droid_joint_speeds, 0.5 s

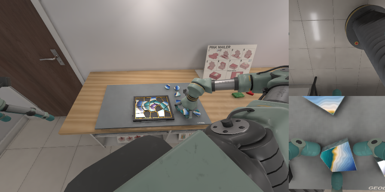R joints 39 92 -71 122 -128 73 -19, 278 -469 20, 0 0 -100, -84 -55 0, 52, tips 0 -34 135, 29 17 135, -29 17 135. L joints 106 49 -81 120 -116 129 -62, 395 220 316, 0 0 -100, 0 -100 0, 142, tips 0 82 147, 71 -41 147, -71 -41 147. Torso joints 428. Base. Head -31 48. Camera 92 -42 611, 57 -34 -75, -51 -86 0

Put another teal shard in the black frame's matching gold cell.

[0.00, 0.00, 0.00, 0.00, 0.00, 0.00, 0.00, 0.72, 0.000, 0.006, -0.001, -0.013, -0.008, -0.007, 0.013, -0.006, -0.007, 0.00, 0.00, 0.00, 0.00, 0.00, 0.00, 0.00, 0.00, 0.000, 0.000, 0.000, 0.000, 0.000, 0.000, 0.000, 0.000, 0.000, 0.000, 0.000, 0.000, 0.000, 0.00, 0.00]
